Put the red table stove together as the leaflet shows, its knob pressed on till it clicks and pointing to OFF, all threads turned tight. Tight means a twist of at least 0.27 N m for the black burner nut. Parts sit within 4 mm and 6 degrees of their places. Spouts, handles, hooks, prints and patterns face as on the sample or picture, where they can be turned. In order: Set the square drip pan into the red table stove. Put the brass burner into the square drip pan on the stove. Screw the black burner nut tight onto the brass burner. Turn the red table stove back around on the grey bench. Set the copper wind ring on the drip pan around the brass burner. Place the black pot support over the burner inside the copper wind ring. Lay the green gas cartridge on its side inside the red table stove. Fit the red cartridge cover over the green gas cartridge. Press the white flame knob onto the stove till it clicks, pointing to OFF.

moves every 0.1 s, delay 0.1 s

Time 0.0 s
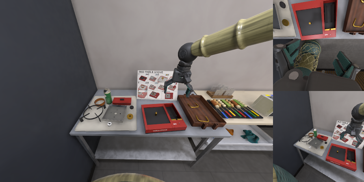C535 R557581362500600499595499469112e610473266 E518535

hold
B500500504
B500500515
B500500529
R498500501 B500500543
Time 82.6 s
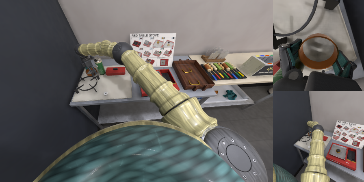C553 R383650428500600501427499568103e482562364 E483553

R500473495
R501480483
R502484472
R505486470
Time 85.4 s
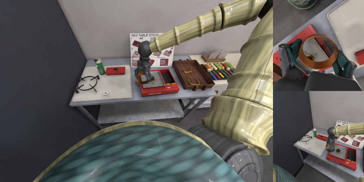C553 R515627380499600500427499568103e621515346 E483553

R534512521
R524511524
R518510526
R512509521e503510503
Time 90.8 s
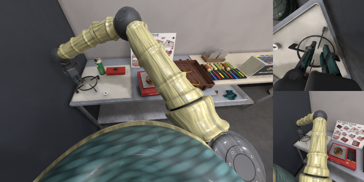C553 R378638379500600500422500563024e488534362 E483553

hold
hold
R501505501
R502511501
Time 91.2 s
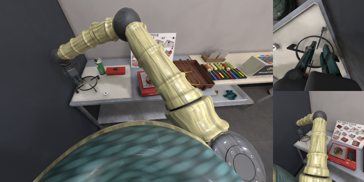C553 R378639379499600500422500563024e488534362 E483553

R502518501500500499500
R502521501
R501517500
R500510500e500507502
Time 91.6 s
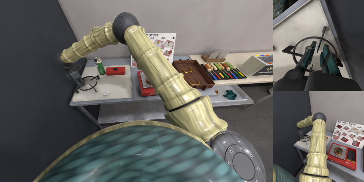C553 R379647379500600500422501563024e487538363 E483553

R500505500e501505502
hold
hold
R500499500500500500476
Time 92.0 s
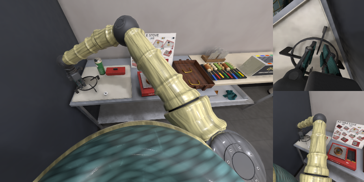C553 R379648379500600500422500563024e487539363 E483553

hold
hold
hold
hold
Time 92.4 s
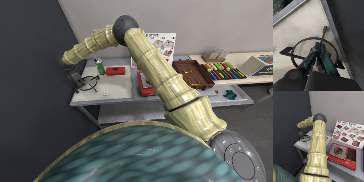C553 R379648379500600500422500563004e487539363 E483553

hold
R501493499
R504484500
R516475501
R531471500e533473507
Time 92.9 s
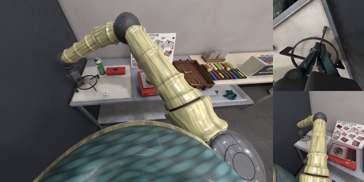C553 R382643379500600500422500563004e491534364 E483553

R546471501e545468509
R556476502e552469509
R560480502e555472508
R561484502500499499500e556475506
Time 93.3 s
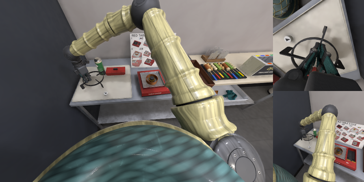C553 R404632380499600500422499563004e513521368 E483553

R562486502e556478504
R563488502499499499500e557481502
R563489502499499499500e557483500
R563491502e557486498
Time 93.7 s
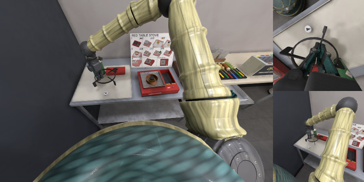C553 R432626381499600500421499562004e538512369 E483553

R563492502e558488495
R563492501500499499500e558491493
R564493502e559493491
R564494502e559495489
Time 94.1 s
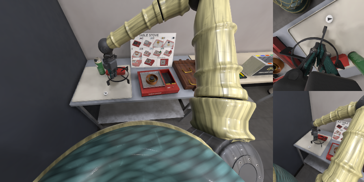C553 R459623383499600500421499561004e565507366 E483553

R564496502e559498487
R563496502499499499500e559501484
R564497502e560504481
R564498502500499498500e559507479
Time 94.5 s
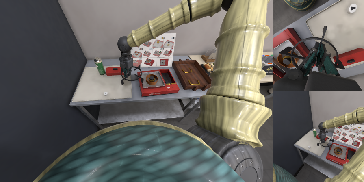C553 R487621384499600499420500560004e592508359 E483553

R564499502e559509477
R563501502e558512475
R558503502500500499500e552514475
R550505502e544515477
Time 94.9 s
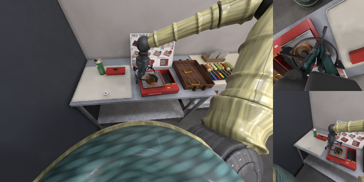C553 R516622385499600500420500560004e617514348 E483553

R534507501
R519507500
R508504500
hold
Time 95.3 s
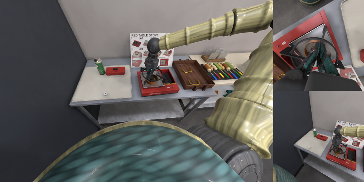C553 R524624385500600500420500560004e626517343 E483553

hold
hold
R500506500
R500514500
R500519500
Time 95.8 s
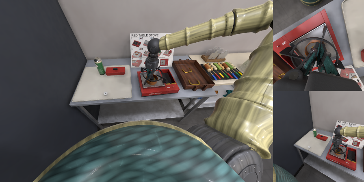C553 R524626385500600500420501560004e625518345 E483553

R499520500
R499516499e497507507
R500511499500500500512e499507505
R500505499
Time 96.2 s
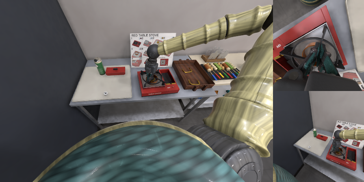C553 R524635385500600499420501560004e624521347 E483553

hold
R499499500
hold
hold
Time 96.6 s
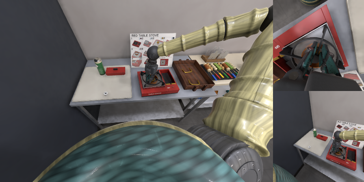C553 R524636385500600499420501560018e624521348 E483553

R500493500
R499485500
R494476501500499500500
R488472504500497500540e494489498
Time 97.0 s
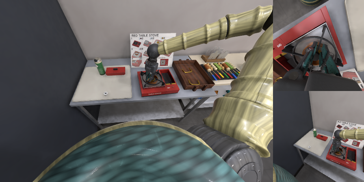C553 R523630385500600499419500559018e624519346 E483553

R478471509500494500540e485488504
R469472512500491500540e476487510
R460474515500486499540e466486516
R454476518500482500528e460488519
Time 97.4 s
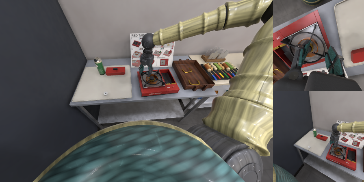C553 R510617391501600500412501547073e614513350 E483553

R449478520500480500500e457491521
R447480521500479500500e455495522
R446482522501479500500e453498521
R445484523501479501500
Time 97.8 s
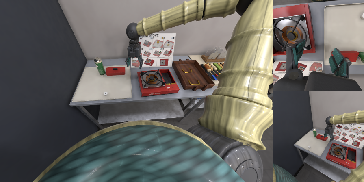C553 R487608400501600500401501517088e593510359 E483553

R444485523500479501500
R444486523500479501500
R444488523501478501500e450509517
R445489523501479500500e450511515
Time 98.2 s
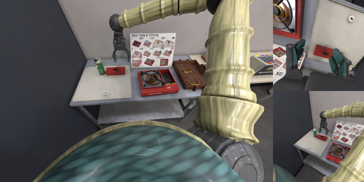C553 R463602410501600499401500484088e571512367 E483553

R444490523501479500500e448512513
R443491523501479501500e447514511
R444493523501479501500e445516509
R445494523501479500500e444518506
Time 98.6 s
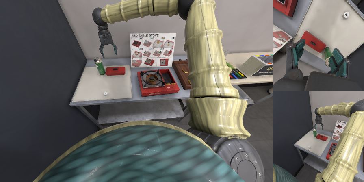C553 R434597421501600499414500449088e546518372 E483553

R448495522502481500500e445518503
R452498521502485501500e448518501
R457500519501489501500e451518498
R462502517501493500500e454518496
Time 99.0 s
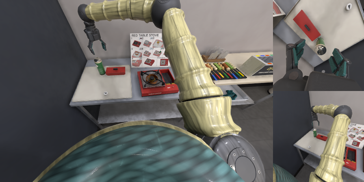C553 R416597428500600499426500433088e522527373 E483553

R473505512
R485507507
R495504504
R500501502501500501500
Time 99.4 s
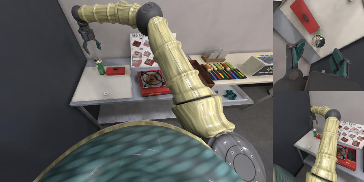C553 R407599432501600500427500431088e511532371 E483553

hold
hold
R500505500
R500512500
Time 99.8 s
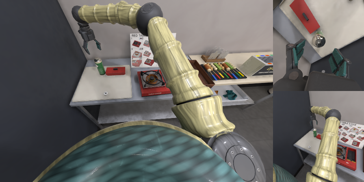C553 R407600432500600500428500431088e512532372 E483553

R500523500
R501531500
R501536500e501517506
R500536499e501519506
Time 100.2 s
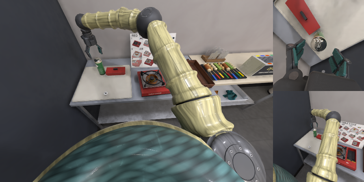C553 R408612432500600500428500431088e512537374 E483553

R500532499
R501525500501500500500
R500517500
R500510500
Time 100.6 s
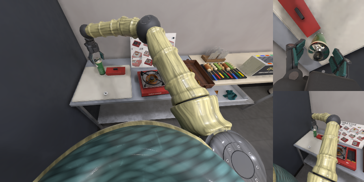C553 R408624432500600501428500431088e512542375 E483553

R500505499
hold
hold
R500499500500500500469
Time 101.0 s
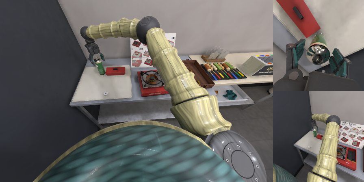C553 R408625432500600501428501431088e512543375 E483553

hold
hold
hold
hold
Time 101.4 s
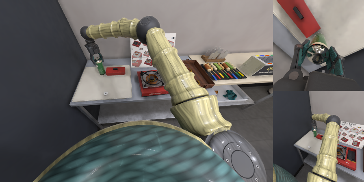C553 R408625432500600501428501431064e512543375 E483553

hold
R500493500
R500486500500500500490
R501475499
R503468497500501500500e506486498
R511469494500505500500
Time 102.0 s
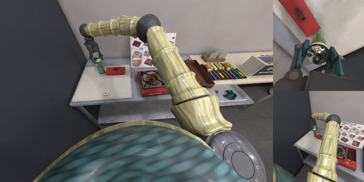C553 R408618431500600501427501431064e513538374 E483553

R520476490500509500500
R531480485500515500500
R539484479500520500500
R546489476499524500500e552473498
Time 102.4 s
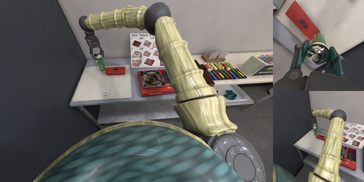C553 R421608425500600502414501449064e528526374 E483553

R551495473499526500500e555475496
R553503473499527500500e554478494
R552508473499527500500
R547514475499525500500
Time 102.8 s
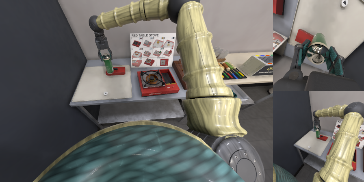C553 R441608415500600501402500482064e552516371 E483553

R540519479499522500500
R529524484499517500500
R519525490499511499500e513505501
R510522495500505499500
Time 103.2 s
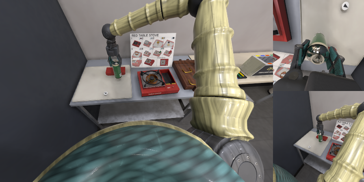C553 R456618407500600501401500511064e562515370 E483553

R503516498500502500500
R500511499
R500508499500500500525
R500504500
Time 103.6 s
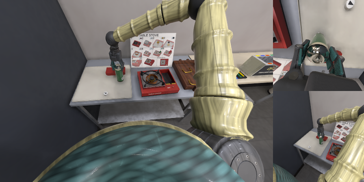C553 R458625406500600500401500514064e562517371 E483553

hold
hold
hold
hold
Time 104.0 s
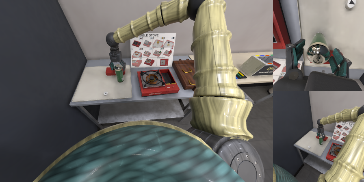C553 R458625406500600501401500514089e562517371 E483553

R500501498504499500500
R500503498509498501500
R500505496517496502500e497480490
R500508495524495502500e488470485
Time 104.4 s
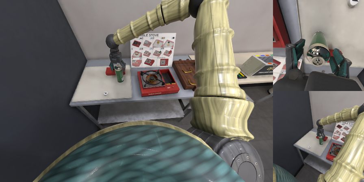C553 R458627406498599515401497511089e562512369 E483553

R499508494527495502500e470457477
R498507494526495502500e452450470
R499507494525496501500e445458471
R501507494524496500500
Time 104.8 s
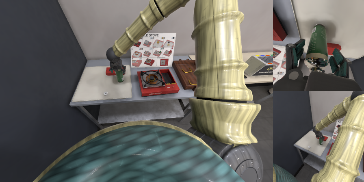C553 R458631404493586551400491501089e545494358 E483553

R502507495524496500500
R502509495526496500500
R501510494530497499500e462524512
R499509492534497498500e449533513
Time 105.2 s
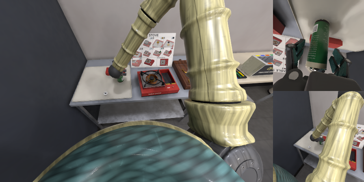C553 R459635401489555583401494491089e531498359 E483553

R499509492534497498500e441538511
R500508493529498499500e443538507
R500505494521499499500e458530503
R500503496514500499500
